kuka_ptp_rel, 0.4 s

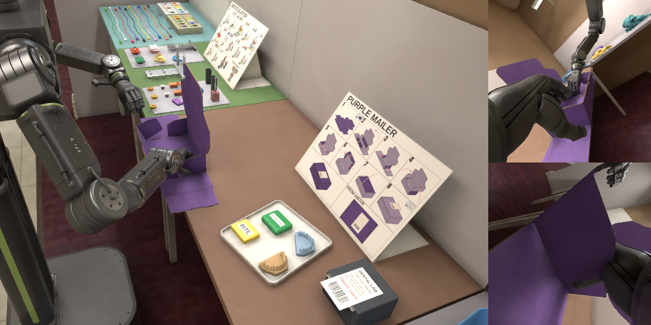R joints 20 49 -59 111 40 -24 -43, 438 -103 15, 59 6 -81, 5 99 11, 0, tips 12 32 104, 17 42 104, 4 43 105, -10 44 102, -24 44 92. L joints -21 58 -8 116 122 -48 -85, 324 184 93, 9 -54 -83, -24 80 -55, 57, tips 12 -5 104, 17 -74 105, 3 -74 105, -10 -75 102, -23 -75 92. Torso joints 773. Base. Camera 164 -1087 807, 35 73 -59, 92 -39 6

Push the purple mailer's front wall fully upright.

L: PTP_REL {A1 15.71, A2 -8.20, A3 -21.24, A4 4.76, A5 -30.20, A6 5.38, A7 26.25}
